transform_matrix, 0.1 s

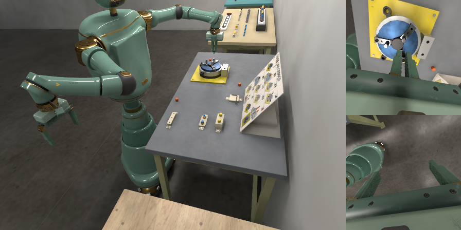R 162 -579 274, 0 0 -100, 0 -100 0, 110. L 423 486 186, -1 -1 -100, 99 12 -1, 9. Base. Camera 855 -909 805, -40 67 -63, 89 44 -10
right matrix: 1.000 0.000 0.000 0.162 0.000 -1.000 0.000 -0.579 0.000 0.000 -1.000 0.274; gripper: 0.110
left matrix: -0.121 0.993 -0.013 0.423 0.993 0.121 -0.010 0.486 -0.008 -0.014 -1.000 0.186; gripper: 0.009
base: 0.000 0.000 0.000

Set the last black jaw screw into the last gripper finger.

right matrix: 1.000 0.000 -0.001 0.162 0.000 -1.000 0.000 -0.579 -0.001 0.000 -1.000 0.274
left matrix: -0.366 0.931 -0.009 0.427 0.931 0.366 -0.004 0.523 -0.001 -0.010 -1.000 0.152; gripper: 0.000
